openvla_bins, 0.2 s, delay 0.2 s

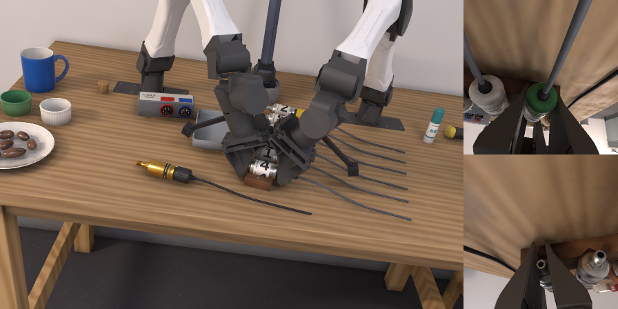R 19 35 1091, 35 85 40, 25 -49 83, 13. L 112 46 1071, -65 56 52, -24 49 -84, 31. Camera 637, 13 -83 -55

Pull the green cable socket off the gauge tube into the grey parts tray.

130 128 128 127 128 127 27 130 128 128 127 129 129 89
